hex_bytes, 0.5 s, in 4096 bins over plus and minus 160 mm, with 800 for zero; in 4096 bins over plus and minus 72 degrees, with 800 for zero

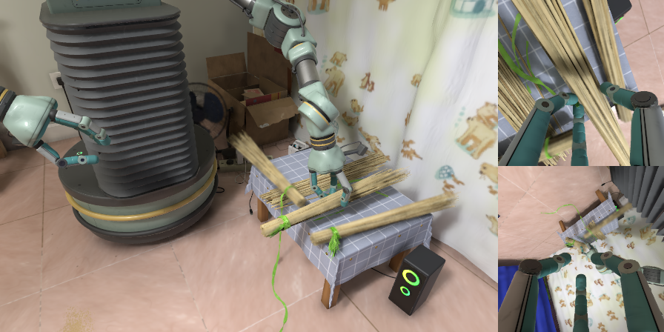R -304 305 533, 73 64 24, 37 -67 65, 36, tips 0 -26 147, 22 13 147, -22 13 147. L 213 532 646, 24 96 -13, 48 -23 -85, 28, tips 0 41 147, 8 -9 147, -8 -9 147. Camera 834, -1 56 83, 100 2 0

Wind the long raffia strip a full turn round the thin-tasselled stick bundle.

80E88591C7D87D577DBE980080080080080080080080080082E83269C800800800E85800800800800800800800800800
